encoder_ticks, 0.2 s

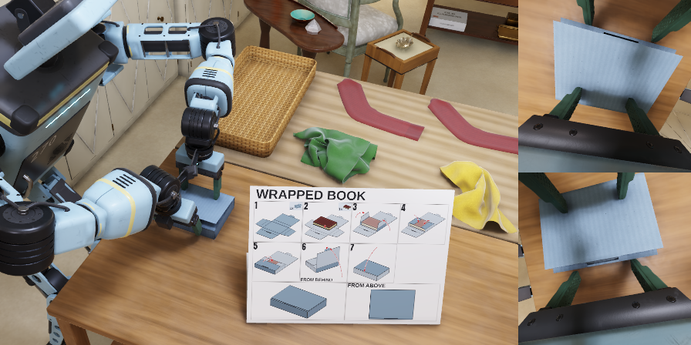R joints 129 29 -111 110 97 -51 -15, 459 -37 33, 0 35 -94, 100 2 0, 90. L joints 126 27 -101 108 92 -78 -10, 462 79 50, 0 -3 -100, -100 0 0, 79. Torso joints 358. Base. Camera 905 -794 991, -23 71 -67, 94 35 4
3519,2382,782,3300,3149,1462,1881,90,3478,2358,894,3277,3095,1157,1933,79,358,0,0,2048

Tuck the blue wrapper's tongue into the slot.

3519,2382,782,3299,3150,1463,1880,90,3475,2355,892,3273,3094,1158,1933,79,358,0,0,2048
